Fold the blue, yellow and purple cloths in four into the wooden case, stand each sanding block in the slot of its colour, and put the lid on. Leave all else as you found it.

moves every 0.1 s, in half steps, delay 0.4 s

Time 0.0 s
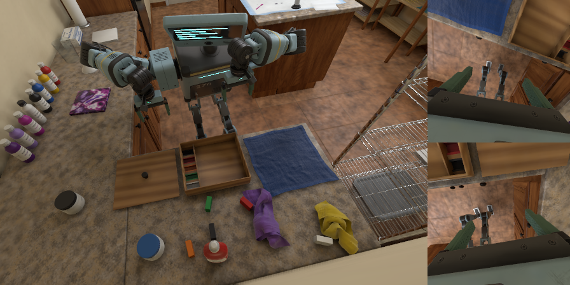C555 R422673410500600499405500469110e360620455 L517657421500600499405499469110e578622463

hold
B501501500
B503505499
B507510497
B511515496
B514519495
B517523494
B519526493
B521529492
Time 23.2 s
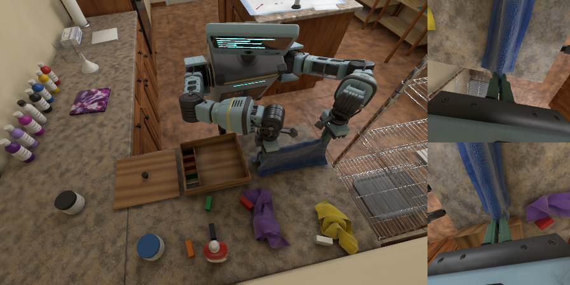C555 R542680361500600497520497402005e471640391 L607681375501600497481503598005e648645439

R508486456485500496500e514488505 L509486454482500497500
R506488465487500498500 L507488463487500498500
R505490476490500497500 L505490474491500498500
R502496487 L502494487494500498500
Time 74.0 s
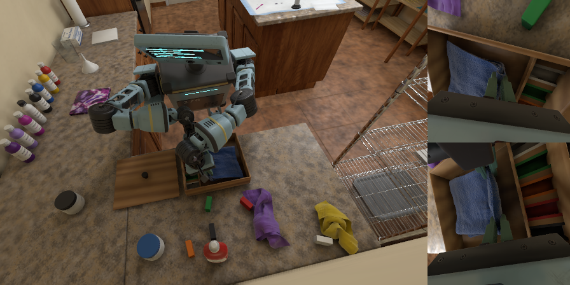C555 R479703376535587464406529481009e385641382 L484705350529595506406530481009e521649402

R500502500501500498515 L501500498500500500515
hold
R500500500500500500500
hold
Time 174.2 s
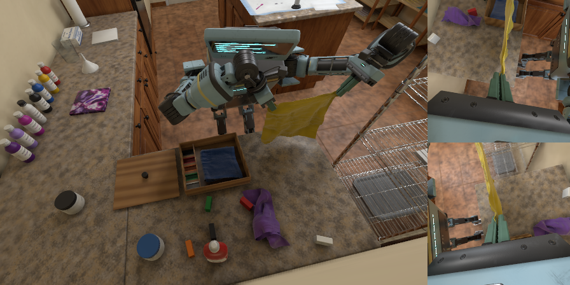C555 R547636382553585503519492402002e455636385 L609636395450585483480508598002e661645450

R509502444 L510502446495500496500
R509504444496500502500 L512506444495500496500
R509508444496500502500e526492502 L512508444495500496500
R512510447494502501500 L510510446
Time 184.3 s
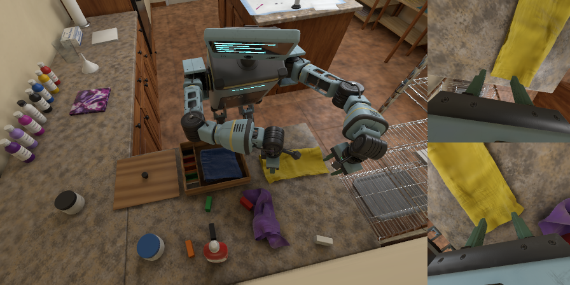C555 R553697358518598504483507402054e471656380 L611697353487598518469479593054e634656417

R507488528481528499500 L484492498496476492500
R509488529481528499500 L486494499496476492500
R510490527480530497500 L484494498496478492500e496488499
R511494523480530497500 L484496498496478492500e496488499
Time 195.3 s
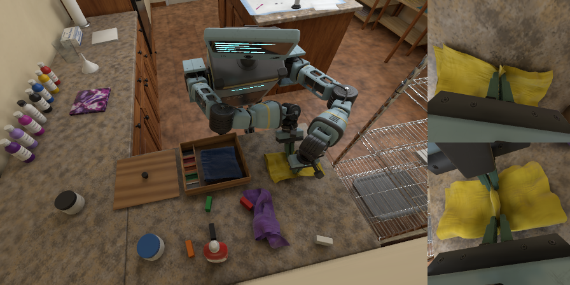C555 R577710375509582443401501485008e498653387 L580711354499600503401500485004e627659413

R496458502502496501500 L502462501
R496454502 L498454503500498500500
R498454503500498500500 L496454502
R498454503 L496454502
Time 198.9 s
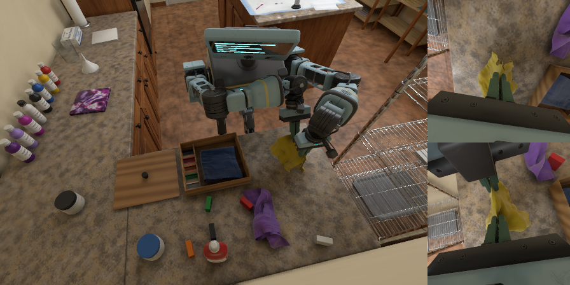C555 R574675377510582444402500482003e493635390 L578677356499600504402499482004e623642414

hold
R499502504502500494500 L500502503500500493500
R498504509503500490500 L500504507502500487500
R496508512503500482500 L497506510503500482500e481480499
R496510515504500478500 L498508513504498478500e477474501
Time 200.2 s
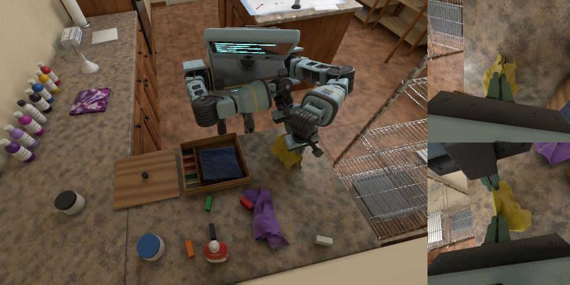C555 R573678382531580448405525482003e483641385 L577680361524597508405525482004e614634414

L500500500
B500499500
B500496500
B499491500
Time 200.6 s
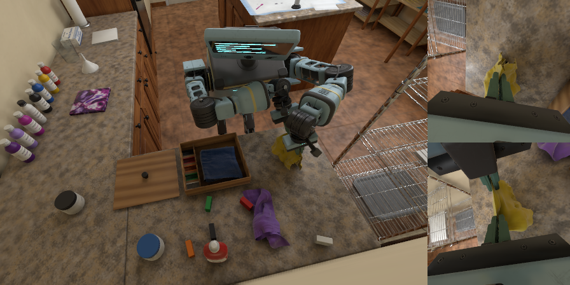C555 R574679382533579448406528482003e482641385 L577680361526596509406528481004e613633414

B499486500
B499482500
B498478500
B498474500
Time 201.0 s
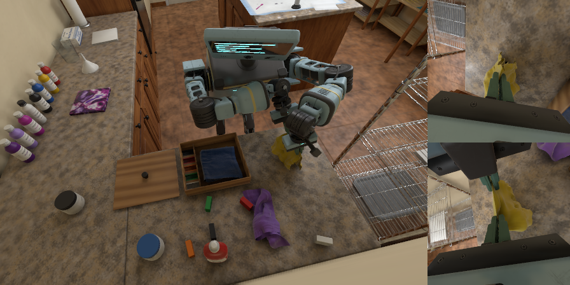C555 R573679382533579448406527482003e482641384 L577680361526596509406527481004e613633414

B498471500
B498468499
B498466499
B498465500
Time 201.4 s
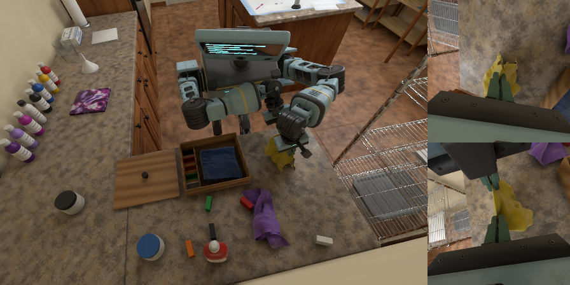C555 R564679381533579448406527482003e474641384 L568681360526596509406527481004e605633413

B497464500
B497464500
B497464500
B498465500
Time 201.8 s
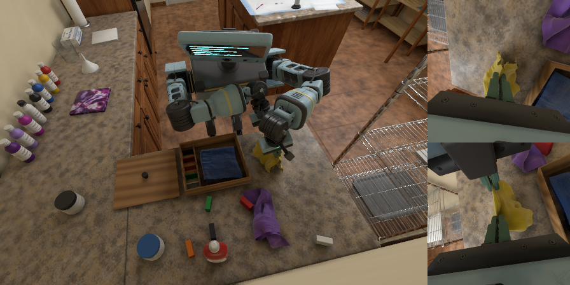C555 R549679379533579448406527482003e460641382 L553680358526596509406527481004e591633411

B498467500
B498470499
B498473499
B498477500
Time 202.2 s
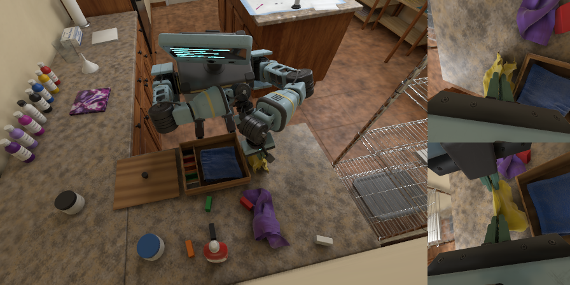C555 R533679377533579448406527482003e444641380 L537680356526596509406527481004e575633409

B498480500
L503500500 B499485500
B500489500
B500494500
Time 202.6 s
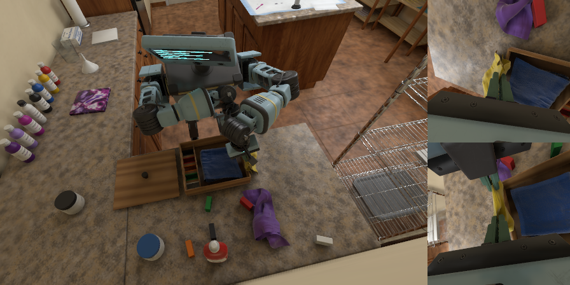C555 R520679376533579448406528482003e430641378 L524680355526596509406528482004e561633408

hold
hold
R502500501 L502500501
hold
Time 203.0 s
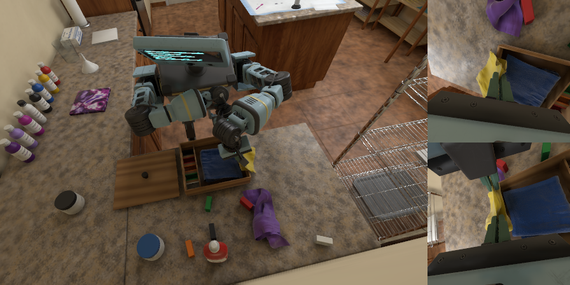C555 R514679375533579448406528482003e423641377 L518680354526596509406528482004e554633407

hold
hold
R494504501501500498500 L494504498501500498500
R487510498501500496500 L487510498501500496500
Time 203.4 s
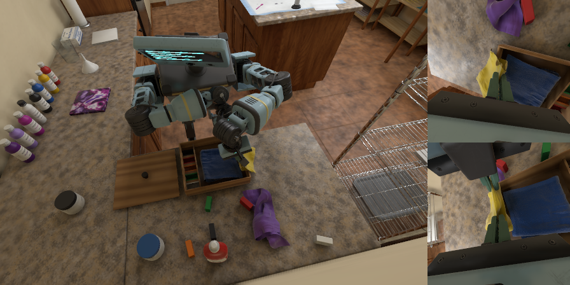C555 R514679375533579448406527482003e423641377 L518680354526596509406527482004e554633407

R478516496502500494500 L481516496500500493500
R474520495502500494500 L475520494500500493500
R471520496500498493500 L472522494502500494500
R471520496500498493500 L472520494502500494500
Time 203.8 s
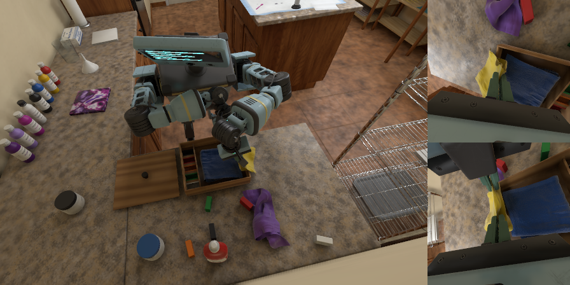C555 R513679375534579448406528482003e422642377 L517681354527596509406528482004e553633406

R471520496501500496500 L471518496500500493500e460498493
R469520495502500497500 L469518495e459494495
R469520495502500497500 L470518493500500497500e462500494
R469520495 L470518493e466508492
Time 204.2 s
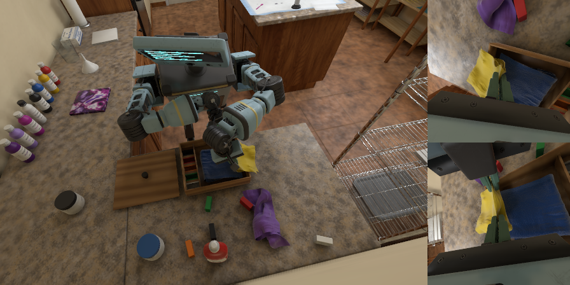C555 R507683373538577449408533481003e415646375 L511685353532594510407533482004e547635404

R469520495501500498500 L469520495500500497500e466512492
R469518495 L470520493
R468520496 L470520493
R469520495e467510501 L470520493
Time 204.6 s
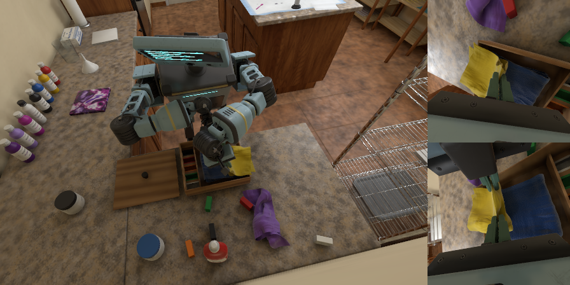C555 R500688372540576450409536482003e406650373 L504690351535593511409536482004e538636402

R471522496e467508501 L470522493
R471524496 L470522493
R472526497 L472526494499500502500
R475526497499500504500 L476524495499500504500
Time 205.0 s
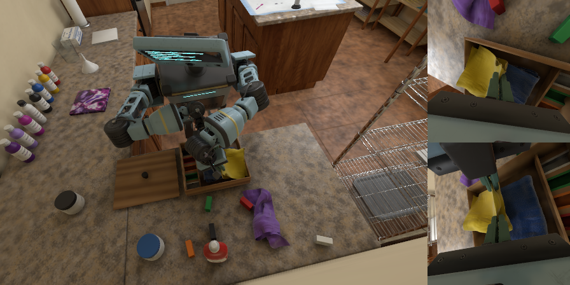C555 R493692371541576450409537482003e399653373 L498694350536593511409537482004e531639401

R482524497 L482522497499500504500
R488518499499500504500 L488518496
R493508500 L494508498499500502500
L498502499
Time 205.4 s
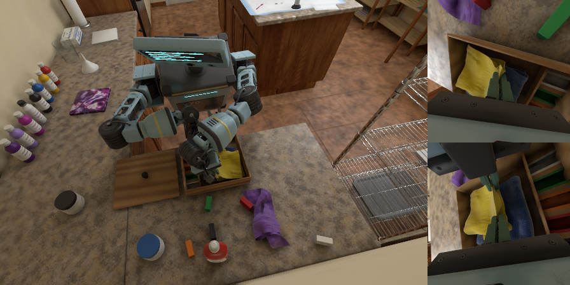C555 R487697370541576450409537482003e392656374 L491699349535593510409536482004e525643399

hold
hold
R497492500502500504500 L498492499499502504500
R497482500500500510500 L496482499498502509500
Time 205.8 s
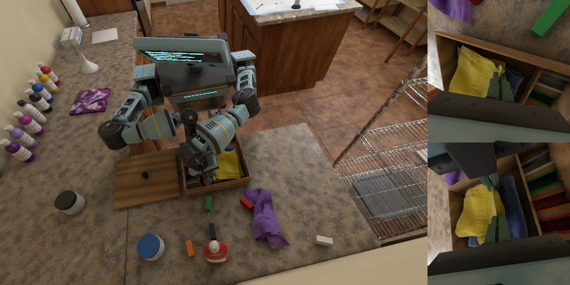C555 R485700369539577449408534481003e390658374 L489702348533594510408534481004e523646399

R497470500498500513500 L497470500496500515500
R497462500497500518500e522454504 L497460500497500518500e530472507
R496458499497500520500 L496456499496500519500e531472508
R493458500497500520500 L493458500497500520500e528476509
R491458498497500520500 L493460500497500520500e528480509
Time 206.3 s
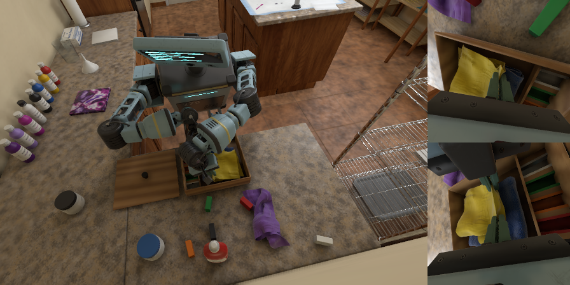C555 R484699369536578449407531481003e391656374 L489700348530595509407531482004e525645399

R493458500496500519500 L491458498497500520500e528486509
R494456498497500520500 L491456498496500522500
R492456497496500522500 L491458498495500524500
R491458498495500524500 L491458498495500524500
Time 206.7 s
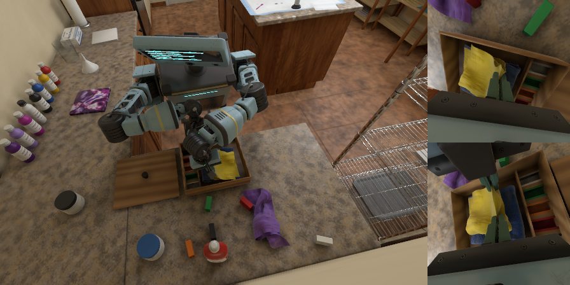C555 R483690369525581447403517481003e396646375 L488692348516599507403517481004e532639401

R491458498495500524500 L491458498495500524500
R490456497495500524500 L491458498495500524500
R490458497495500524500 L490458497496500522500
R491466498496500519500 L491466498497500518500
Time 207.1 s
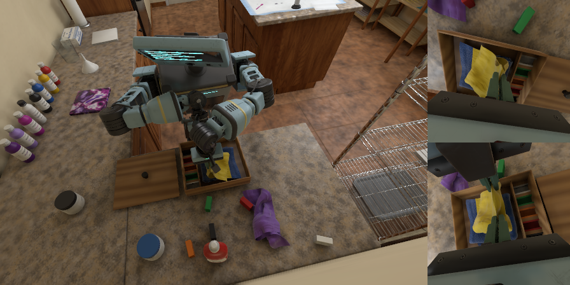C555 R482680369512582445402501480003e401638377 L486682348499600503402500481004e538636402

R494476498498500513500 L494476498498500513500
R497488500500500507500 L497488498498500509500
Re502492504
hold
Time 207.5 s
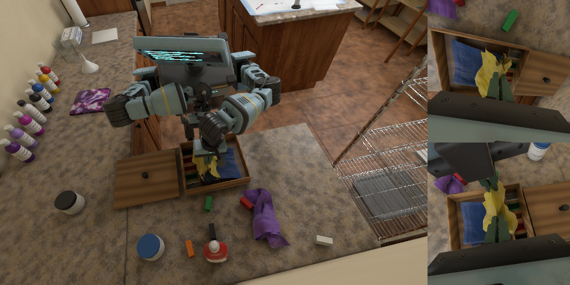C555 R480671368497581441404482481003e406630380 L484673348482598500403482481004e544635403

hold
hold
hold
hold
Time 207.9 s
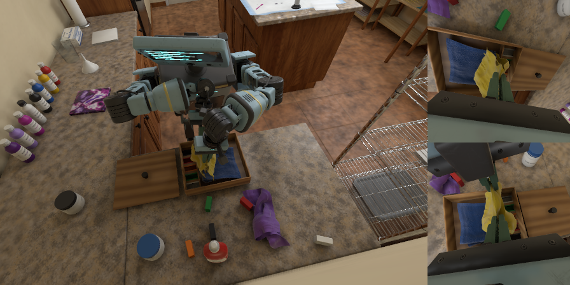C555 R479668368492580441405476481003e408627382 L483669347475597499405475482004e546635404

R500500500
hold
hold
hold
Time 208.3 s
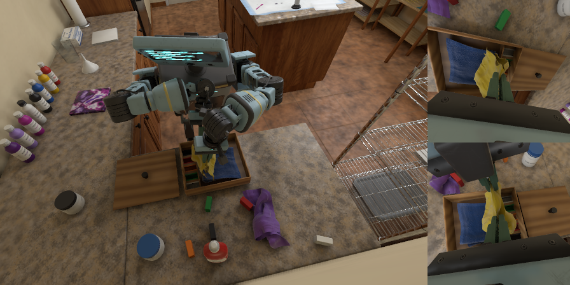C555 R479668368492580441405476481003e408627382 L483669347475597499405475482004e546635404

hold
hold
hold
hold
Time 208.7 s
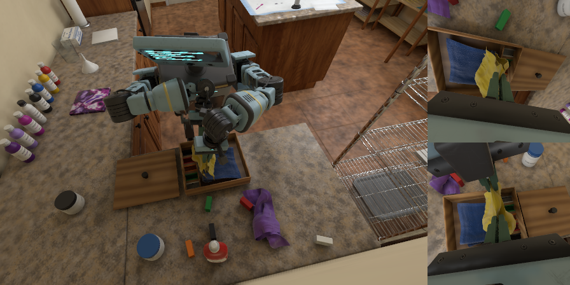C555 R479668368492580441405476481003e408627382 L483669347475597499405476482004e546635404

hold
hold
R491502498500500503500 L493502500500500503500
R482504497498500506500 L484504498499500504500
